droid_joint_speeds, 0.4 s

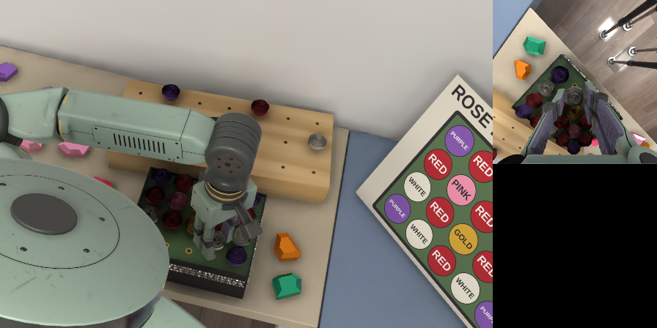R joints -73 106 60 136 57 97 43, 505 -8 129, 0 0 -100, -92 39 0, 31. Torso joints 535. Base. Camera -137 -300 1261, 56 23 -79, 54 -83 13

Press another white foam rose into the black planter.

[0.01, -0.07, 0.16, 0.10, 0.16, -0.08, -0.01, 0.81, 0.000, 0.000, 0.000, 0.000]
